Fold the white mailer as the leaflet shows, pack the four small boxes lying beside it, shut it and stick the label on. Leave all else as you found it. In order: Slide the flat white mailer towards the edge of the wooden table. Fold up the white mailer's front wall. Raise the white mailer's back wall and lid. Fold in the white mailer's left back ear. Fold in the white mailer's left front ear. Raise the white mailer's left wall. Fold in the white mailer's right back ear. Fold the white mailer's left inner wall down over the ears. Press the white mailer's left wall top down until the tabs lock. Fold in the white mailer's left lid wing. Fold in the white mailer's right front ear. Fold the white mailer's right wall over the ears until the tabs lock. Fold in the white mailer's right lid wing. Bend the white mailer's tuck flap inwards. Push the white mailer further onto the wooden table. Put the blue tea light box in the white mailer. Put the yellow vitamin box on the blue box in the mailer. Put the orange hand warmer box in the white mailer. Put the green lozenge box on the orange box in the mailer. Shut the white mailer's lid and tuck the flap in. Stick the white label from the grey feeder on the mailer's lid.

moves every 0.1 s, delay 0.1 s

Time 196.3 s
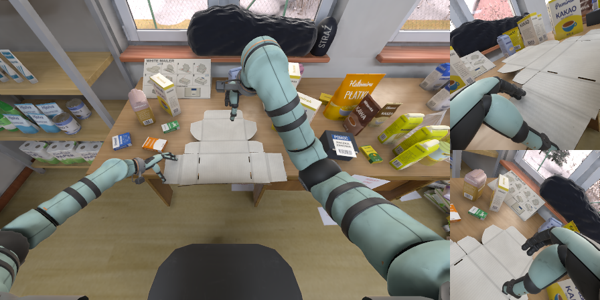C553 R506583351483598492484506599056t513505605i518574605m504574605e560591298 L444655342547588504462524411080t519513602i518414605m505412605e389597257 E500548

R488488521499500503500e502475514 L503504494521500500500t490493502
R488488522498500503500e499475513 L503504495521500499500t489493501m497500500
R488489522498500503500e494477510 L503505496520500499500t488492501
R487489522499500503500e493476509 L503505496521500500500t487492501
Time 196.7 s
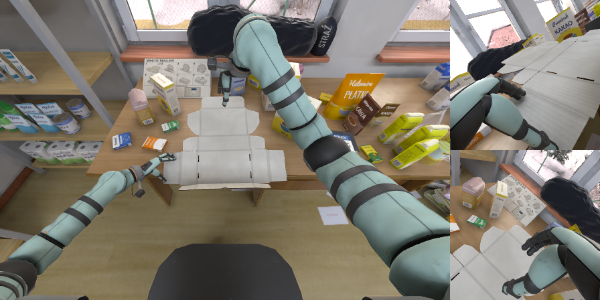C553 R501578361479597488484508598056t513505605i518574605m504574605e560579305 L444653340548583528461548421080t518512603i518414605m503410605e393607246 E500548

R487488522499500503500e494474509 L502504497521500500500t486492501m498502500
R487488522499500504500e490475508 L501504497521500499500t487492502
R487489522498500503500e488475505 L501504498521500499500t484492501
R487490523498500503500e488472505 L501504500521500500500t485492501m499504501
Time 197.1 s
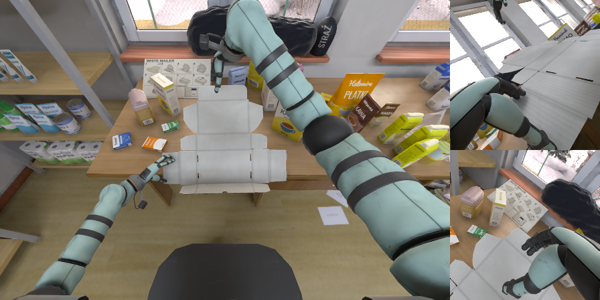C553 R495572370475596485484511598056t513505605i518574605m504574605e556567310 L444652338548572550462569438080t517510603i518414605m503409605e407618235 E500548

R488491521e488475503 L501504500521500500500m499505501
R490494517499501502500 L502504501520500499500t485492500m499506501
R494509511496500501500 L502504503514500499500
R498526505494500499500 Lt484491500m499507501
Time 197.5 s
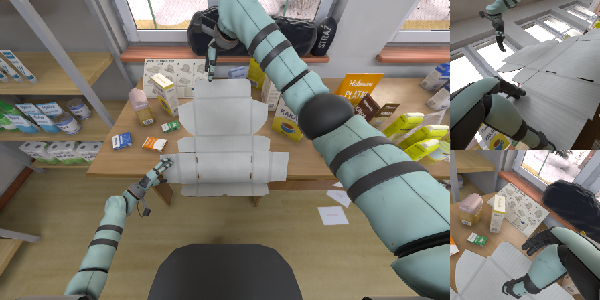C553 R490569378472594482484514598056t513505605i518574605m504574605e550556311 L444652336547556568463583458080t515511603i518414605m503409604e421624231 E500548

R500533502493500499500
R500531501492500499500 Lt484490501m499508502
R498517495494500499500 Lm498508502
R497502489m500497501 Lt486486502
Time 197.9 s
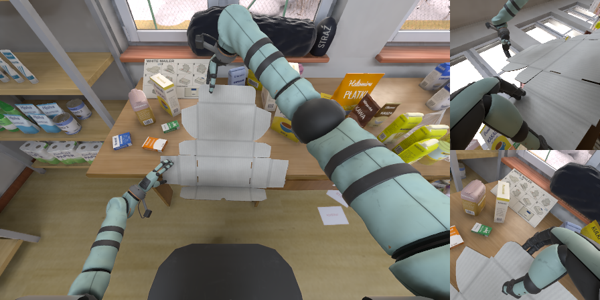C553 R490581377473592472485524596058t513505605i517575605m503576605e547557311 L443652336547555569463583459080t512514602i518414605m505413605e423624231 E500548

R498497492 Lt487485502
Ri500499500 Lt487484502m497505501
R500500502 Lt487484502m496505501
R500500503499500500500 Lt487483502
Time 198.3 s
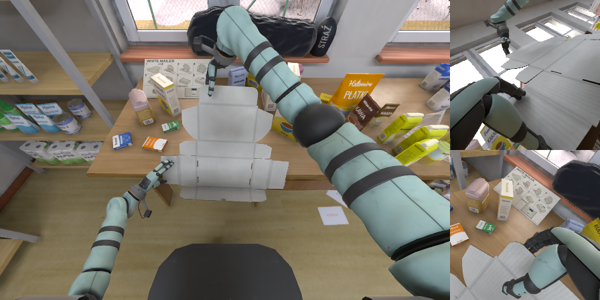C553 R490581374473592472484525596056t513505605i518574605m503573606e549560311 L444652336547555569463583459080t512513602i518414605m505412605e423624231 E500548

Rm500501500 Lt488482503
L501502509502501500500t488481503m495505501
R500499500499500499500 L501502511496501500500t488480503
R499498497499501499500 L501502513488501500500
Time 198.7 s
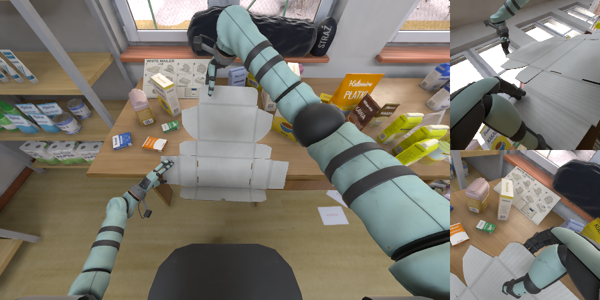C553 R490580374474592471485526595056t513505605i518574605m503574606e549560310 L444652336547556568462583458080t512513602i518414605m505412606e423624231 E500548

R498498494499502499500 L501503514485501500500t489479503
R499499491499502498500 L500504514485501500500m495505501
R499501489500502498500e509506500 L501504514485501500500t489478503
R499503489500502499500e513504501 L501505514485501500500t490478502m495506501
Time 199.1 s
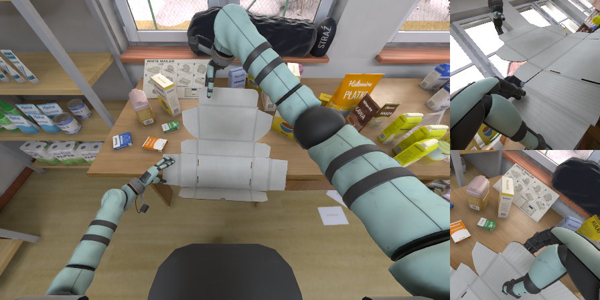C553 R490579369475593472488526596057t513505605i518575605m503574606e550562311 L444653338547571552462570440080t511512603i518414605m504411605e413621233 E500548

R499506488499502499500i500498500e512506500 L501506514484500500500
R499508486499502498500 L501507514484500500500
R499509485499502498500 L501508513484501499500t491477503
R499511484 L501509512484500499500t491476503m494506501e481481529
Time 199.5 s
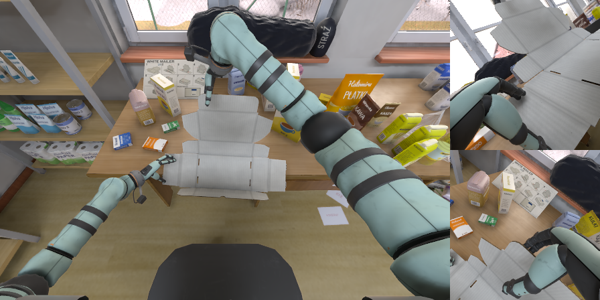C553 R489582362476593473492526596057t513505605i518575605m503574606e555565311 L444653340547582532461552424080t511512602i518414605m504411605e398612241 E500548

R498513483499502499500i500498501 L501510511484500500500t492476503e485481529
R499514482499502498500 L501511510484500500500t492475503e492484528
R499515481499502498500i500497500m500499499 L501512510484500499500e498487527
R498517479499502498500 L501512508483500499500t491474503e502490525
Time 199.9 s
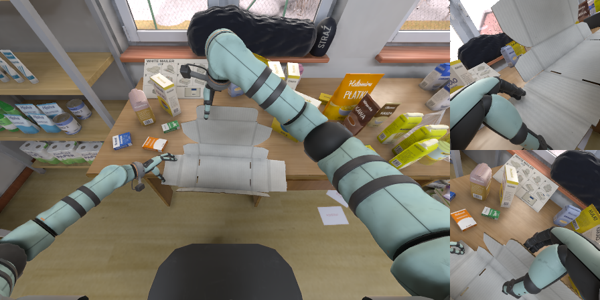C553 R489587352477594474495526597057t513505605i518574606m503574606e558571309 L444655341547588509461530413080t512513602i518414605m504412605e389600253 E500548

R498519478499502498500 L502512506486500500500
R499519477498502498500 L502512505489500500500t491473503m494506501
R499516476495501498500 L501512504490500499500t491472504
R499512475491500498500i499500500 L502512502491500499500
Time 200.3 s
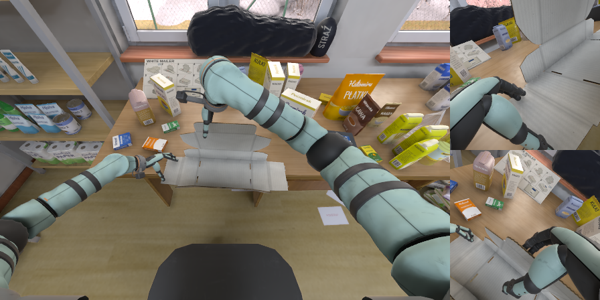C553 R488595340479594473499527596055t513505605i518572605m503573605e562577306 L444656342547588489461509408080t513512603i518414605m503413605e388594263 E500548

R499511470487500498500 L501512501494500500500t491474503m494504501
R499513465484500498500i500501500e503501500
R499515467485500498500m500500501e502503499 Lt493485500m493503502
R499517472487500498500i500501500m500500501e501505498 Lt493487500m493502502
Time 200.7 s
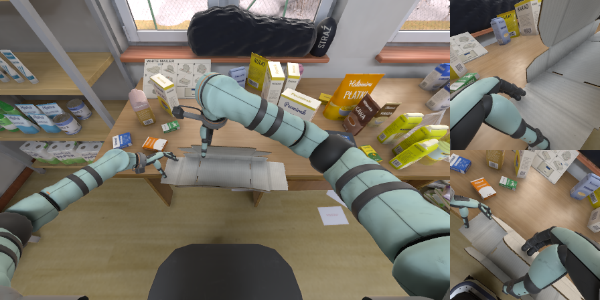C553 R488601325481588456500545589055t513505605i517572605m503574605e563578306 L443655343547587484461504408075t511501606i518414605m504414604e389593267 E500548

R499519477488499498500i500501500 Lt493489500
R499519480489499498500 Lt493490500
R499519481490499499500 Lt493492500m493501502
R499519481490499499500 Lt494493500m492500502
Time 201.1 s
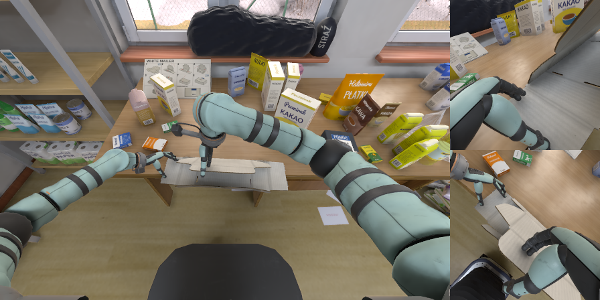C553 R488609313484580442501559581056t513505605i518573605m503574606e564581305 L443655343547587484461504408075t511502605i518414605m504414605e389593267 E500548

R499512488493499499500 Lt494494500
Lt494495500m492499502
Lt494497500
Rm500499500 Lt495498500m492498502
Lt495499500m491497501
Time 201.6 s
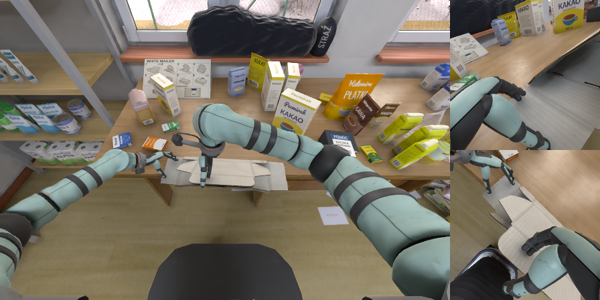C553 R487613308486575436501565576056t513505605i518573605m503574606e564584303 L443655343548587485462505408076t511503605i518414605m504415606e389593266 E500548

Lt495500499
R499500503 L502514498497500501500t495501498m491496500
R499501504m500499499 Lt495502499m491495500
R499501504 Lt496502499m491494500
Re498504498 Lt497502499
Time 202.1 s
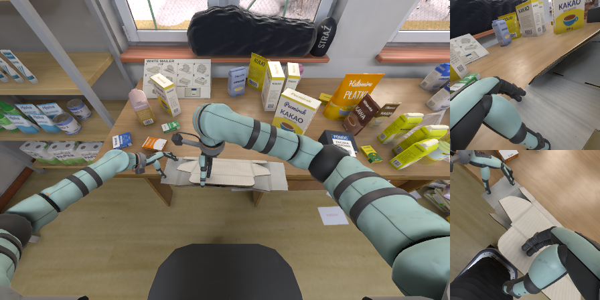C553 R487613308486575436501565576055t513505605i518573605m503573605e564584303 L444655343548586485462506408076t511504604i518414605m504415606e389594266 E500548

Rm501501500 Lm491493500
Rm501502500 Lt498502499m490492499
Lm490491499
Rm500502501 Lt498501500
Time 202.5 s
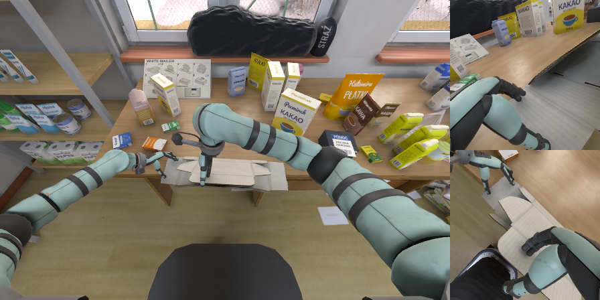C553 R487613309486575436501565576056t513505605i518573605m504573604e563585303 L444655343548587485461506408076t511504604i518414605m504415606e389594266 E500548

Lt499501500m490490499
Lt499500499
R500495507502501500500t500496499i500504500m499506500 Lt500501499m490489498
R500483519507501501500t500496500
R500474529512501502500m499506500 Lt500501500m489489498
R501472533514501502500e499486507 Lm489489498
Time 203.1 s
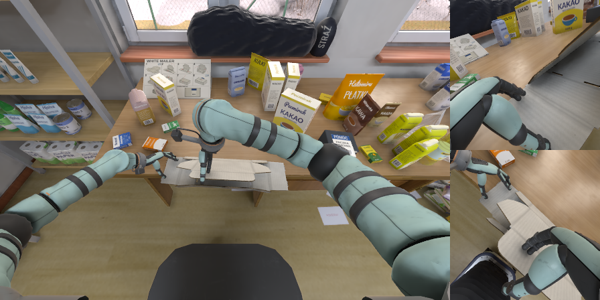C553 R487609312485579440501561579061t512503604i518576605m503578605e564582304 L444655343548587485461505408077t512503604i518414605m504414605e389594266 E500548

R501475535514501502500t500496500i500504500m500506500e498491504 Lt500501500
R501480538515501502500t500495500i500506500m500506500e497497501 Lm490490499
R501484539515500503500i500505500m501504500
R501488540514499503500i500503500m501500500
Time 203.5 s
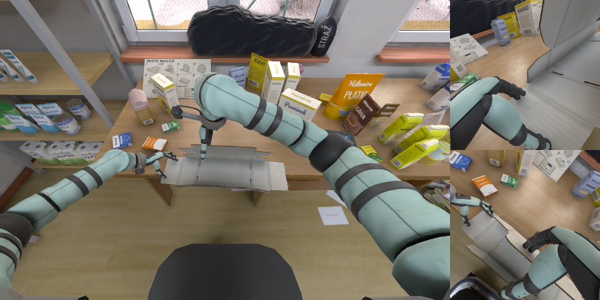C553 R488599328481589459501542591071t512499605i518580605m503584605e563578306 L444656343548587485461505408079t513504604i518414605m503411604e389594266 E500548

R501491542512498503500t500495499i500505499m500502500 Lt500501500m490492499
R502495544508498503500m500502500
R503499544505497503500i500503500 Lm490493499
R503502544505496503500
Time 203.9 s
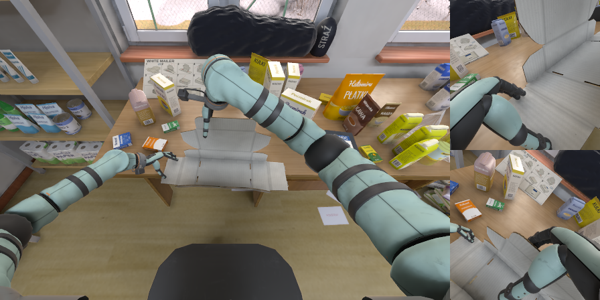C553 R488594346478594474497526597080t512494604i518586605m503586605e560578306 L443656343548587485461506408079t513503604i518414605m503409605e389594266 E500548

R503505543506496503500t500497500i500501500m500502500 Lm490495500
R503508542507497503500t500496499i500502499m500503499
R503504537508498503500t501497499 Lm490496500
R501489525511498503500t501496498i500505498m500505498 Lm491496500
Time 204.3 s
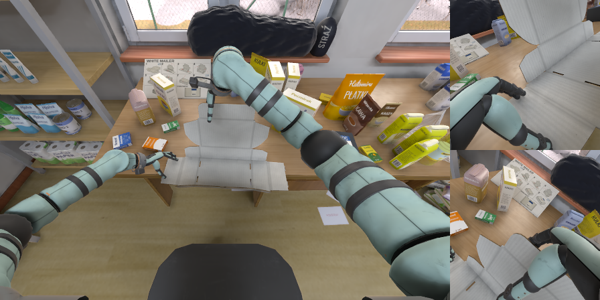C553 R489596365475595480490518598081t512490603i518588605m504588605e557575307 L443656343548587485461506408080t514504604i518414605m503409605e389594266 E500548

R504483512511497501500i500506497 L502509498t499501499i500498499m491497500
R511496500507494498500t500491495i500513493m500509495 L501502497t499507498i500492496m490491496
R518512492504491495500t499487492i500512492m500512492 L500494499497500502500t499511496i500487493m490485492
R523520487503488492500t499488492i500514490m500512492 L498488503498502503500t499518492i500481489m492483488
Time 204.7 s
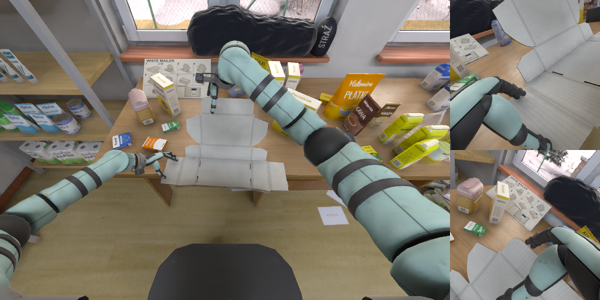C553 R492593371476597492484504599081t513486601i517591603m503594603e561575307 L444655342548587485461505408080t513505603i518414605m501406604e389593265 E500548

R527522483503485490500i500509493 L498484505499505505500t498520488i500482488m501483485
R529523480503484490500 L497487506500508509500t500516488i500485488m506492491
R528524480503485491500 L496490510502510511500t501510492m507498497
R526526483503484492500 L495493512502511512500m507502501
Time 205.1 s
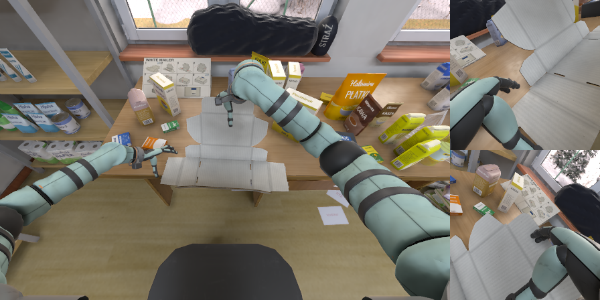C554 R504603363491599493464503593081t512474594i518605594m503606595e573582301 L442651343539590481455501411080t511525595i517395595m496387590e388588267 E500548

R524528486503484494500 L495494513502511512500t501502498
R522530488503483496500 L495494513502512512500
R520531489503482498500 L495494513502512512500
R519531489503482499500 L496494513503511512500
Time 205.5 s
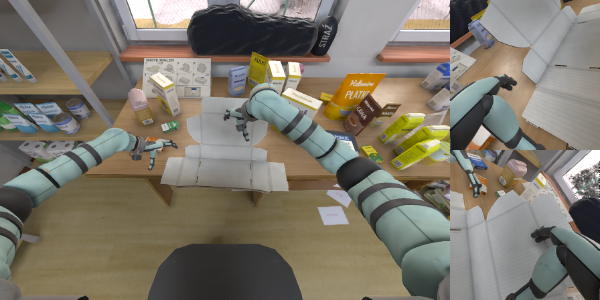C554 R514615357502600498442502581081t512474593i518605594m503606595e584589295 L439649349519596479440494420080t513531589i518390590m503389591e391584276 E500548

R519532490504482499500 L496494512503511512500
R519533490504482500500 L495493512502512512500
R519532490503482500500 L495494512502512513500
R518532490503482500500 L496494512503511513500
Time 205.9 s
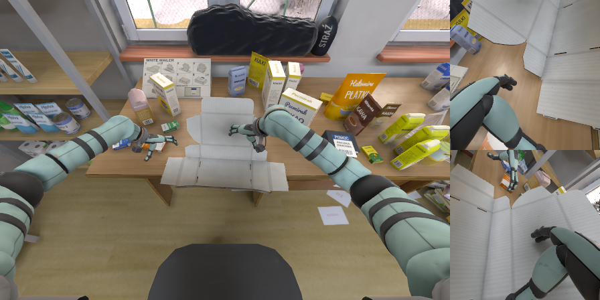C554 R522630353502600505421499562081t512474593i518605594m503606595e592595286 L435647356497598481428485432080t513531589i518390590m503389591e395581283 E500548

R518533490503482500500 L496495510502509510500
R518532490503482500500 L498496505501505505500
R518531490504482499500
R517531490504483499500
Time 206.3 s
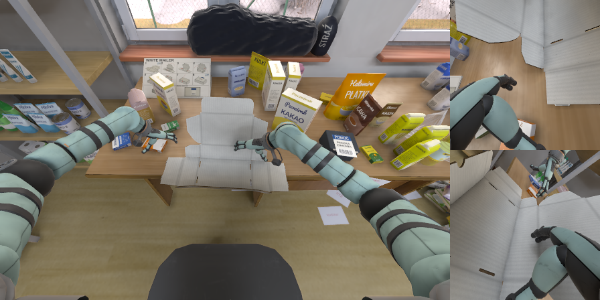C554 R530645349500600510407496538081t512474593i518605594m503606595e596599280 L433645360481597485423476441080t513531589i518390590m503389591e399579288 E500548

R513529492503486500500 L500499498
R507524496501493500500
R502518498500498498500
R500514499499499495500
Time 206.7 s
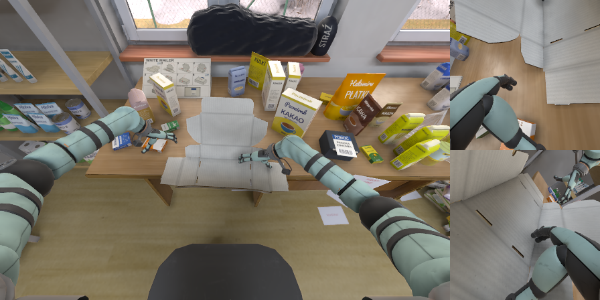C554 R536658346498599513402495519081t512474593i518605594m503606595e596602277 L433645360481597485423476441080t513531589i518390590m503389591e399579288 E500548

R501514499499500494500t501502502
R501514499t501501501m500501500
Rt502504503i501495503m501499502
Rt502509506i501491505m501496503
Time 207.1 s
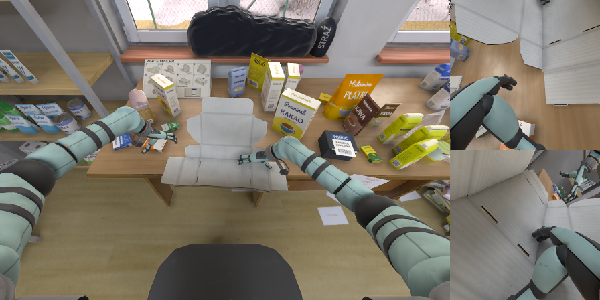C553 R535660348502599514402499519081t511472592i516607593m502608592e594603280 L433645361481597486423476441080t513531589i518390590m503389591e399579290 E500548

Rt502515509i501487507m501493504
Rt502520511i501485508m501492504
Rt502521511i501484508
Rt502518509i501485507m501494503 L501499502
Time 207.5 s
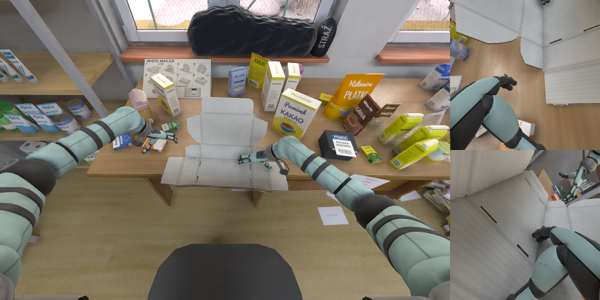C553 R535660348501599514402499519081t511473593i517606593m502607593e594603280 L433645361481597486423476441080t513531589i518390590m503389591e400579290 E500548

Rt502514508i501488506m501495503
Rt502515508
Rt502516509i501487506m501494503
hold
Rt502518510i501486507
R502514504499499497500 L500499501500499500500
R501514509499497497500t502520510i500484507m501493503 L499499501500497500500
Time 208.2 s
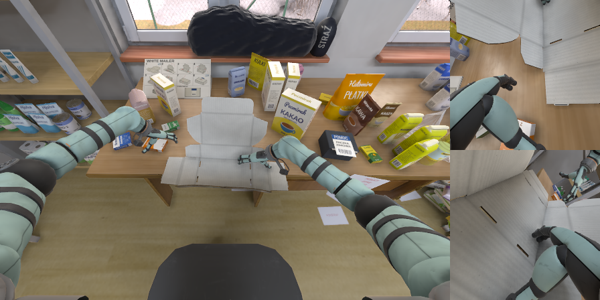C553 R535660348501599514402499519081t511473592i517606593m503607593e594602280 L433645361481597486423476441080t513531589i518390590m503389591e400579290 E500548

R501514512499496497500i499483508m500492504 L497500501500496500500
R500515515499497497500t498519510i499485507m499493503 L497501502499497500500
R501515513t496520510i498485507m499494503 L499502503499498500500
R501515509499499497500 L500502504
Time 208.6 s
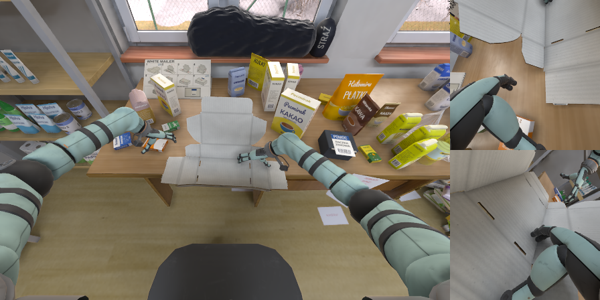C553 R535660352501599514401499514081t519473592i520605593m505606593e591601284 L432644362482597485426476437080t513531589i518390590m503389591e399579291 E500548

Rt495522511i497484508
hold
R502515505t494524512i497483508m498493504
hold
L500502504
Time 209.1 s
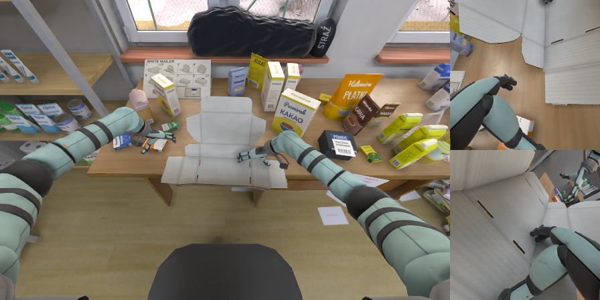C553 R535660353501599513401499513081t521473593i521605594m505605593e590601285 L432644362482597485426476437080t513531589i518390590m503389591e398579290 E500548

Rt493522511i496484507m499494503 L501503506
Rt494519509i496485506 L501503506
Rt493518509i496486506m498496502
Rt493516508i496487506
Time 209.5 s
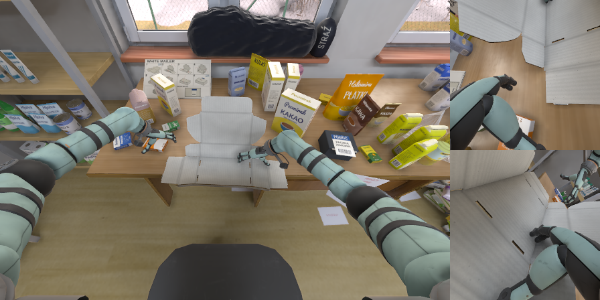C553 R535659353501599513401499512081t521474594i522605594m505604594e590601285 L432645362482597485426476437080t513531589i518390590m503389591e399579291 E500548

Rt494515508i496488506m498497502
hold
R502516503t494514507i496489505 L506506506499504501500
R502515501t494513507m499498502 L516515510497511503500
R502515500t494512506i497490505 L524517511497513504500
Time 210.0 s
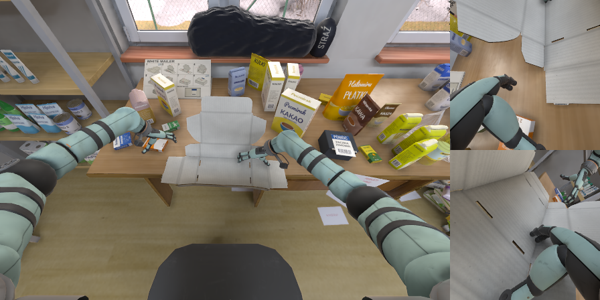C553 R535660353501599513401499512081t520474594i521605594m504604594e590601285 L433646363481597485425476439080t513531589i518390590m503389591e401580292 E500548

R502514499t495511506 L528510508498510503500
R502514498i498491505 L527502502499506501500
L523496496500504501500
Rm501498502 L513492489
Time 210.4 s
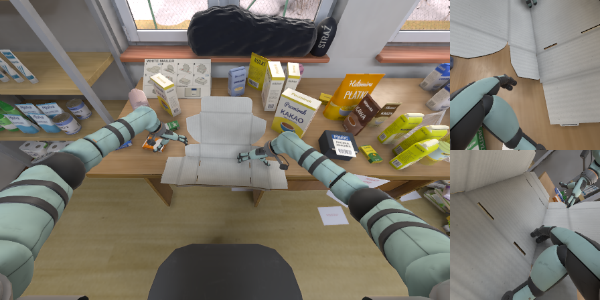C553 R535660351501599513401499513081t517474594i519605594m502605594e591601283 L444650364475596485417471452080t513531589i518390590m503389591e411582296 E500548

L501488481
Rt497510506 L496489475500501498500e469492484
Rt497510505i499492504 L500493472501502496500i501500500
L508496474502503494500
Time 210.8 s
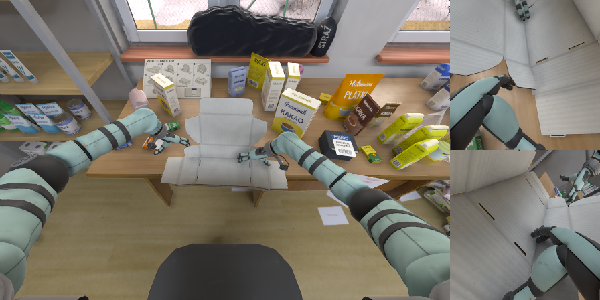C553 R535660351501599513401499513081t516474594i518605594m502605594e591601283 L446646356475596487416472454080t513531589i517390589m503389591e403580292 E500548

Rt497509505 L516499478503504493500
Rt498510506i499491505 L523501485502504494500
Rt498513507i499489505m501497502 L528501493501504496500i502500500
L531504500500505498500
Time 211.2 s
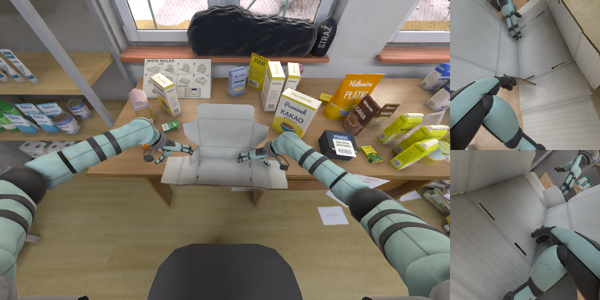C553 R535659351501599514401499513081t515474594i518605594m502605594e592601283 L453645346483598493412481457080t513531589i517390590m503389591e396581286 E500548

L530508506499505500500
Ri500490505 L525510510499504500500
L519511511500503500500i499500500
L514511511500502500500
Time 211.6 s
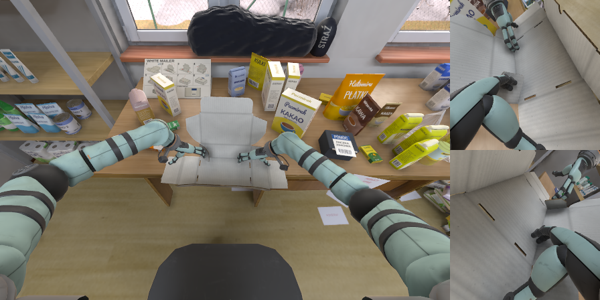C553 R535660351501599513401499513081t515474594i518605594m501604594e591601283 L465648347484598493409483463080t513531589i519390590m503390591e404584291 E500548

L511512512500501500500
L508510509m500498499
L504505505
hold
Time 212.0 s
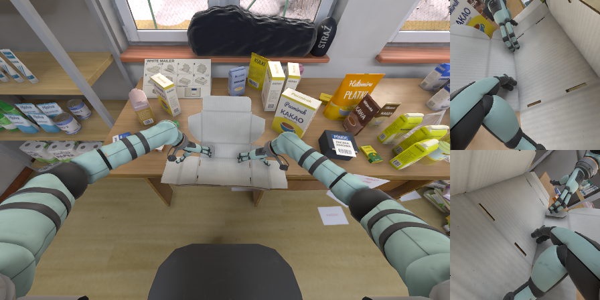C553 R535660351501599513401499513081t515474594i518605593m501604594e591601283 L470653351484599494408483465080t513531589i518390590m504391591e411587293 E500548

hold
Lm499497499
L500499501
L499489496
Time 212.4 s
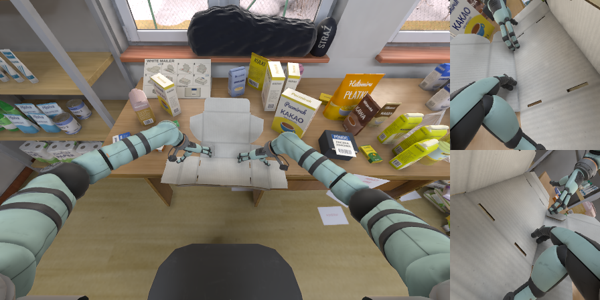C553 R535660351501599513401499513081t515474594i518605593m501604593e591601283 L470653351484599494408483465080t513531589i518390590m504390591e412587293 E500548

L497476491
L493465487499503500500
L490460484499507500500
L479469480499510500500m500501500
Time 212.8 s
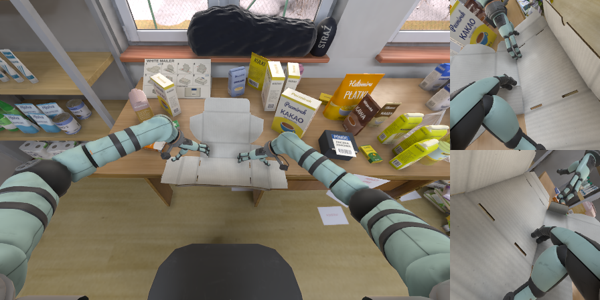C553 R535659351501599513401499513081t515474594i518605593m502604593e591601283 L467641346484599495407483468080t513531589i518390590m503388590e405583292 E500548

L468482475499512500500
L463493470499514500500
L464500466499514500500
L473504459499513500500
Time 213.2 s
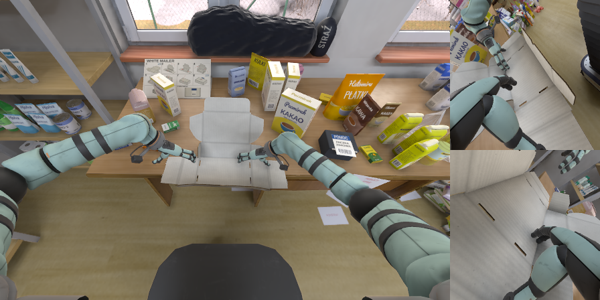C553 R535659351501599513401499513081t515474594i518605593m502604593e591601283 L454634333483599499402483486080t513531589i518390590m503389590e391576284 E500548

L483507455499512500500
L490512458498510501500
L495518467498508501500
L499529486499505500500
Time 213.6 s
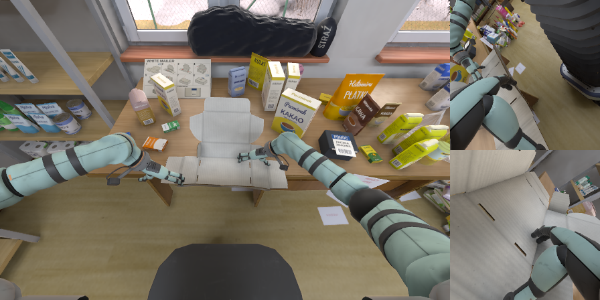C553 R535660351501599513401500513081t515474594i518605593m501604593e592601283 L446638315483598501402483502080t513531589i518390590m503389590e381573271 E500548

L499537504
L494529516
L489515523
L489505530
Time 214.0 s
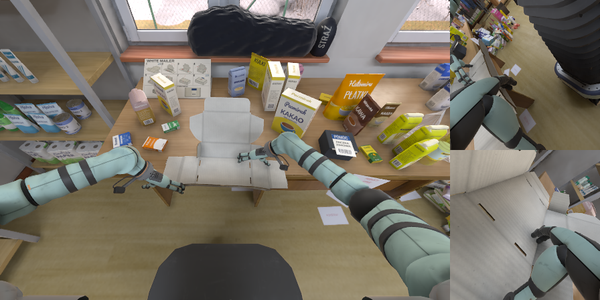C553 R535659351501599513401499513081t515474594i518605593m501604593e592601283 L444651316483599501402483505080t513531589i518390590m503389590e383580269 E500548

L493500535m500501501
L503498536
L513498534
L522498528
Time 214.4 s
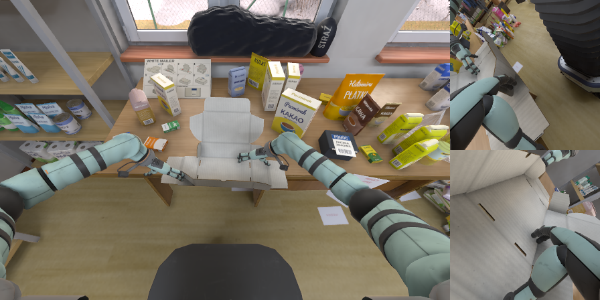C553 R535660351501599514401499513081t515474594i518605593m501604593e592601283 L443651330483599501402483505080t513531589i518390590m505390591e388582276 E500548

L529499521m498500500
L533500510
L535501500
L531501493m499499499
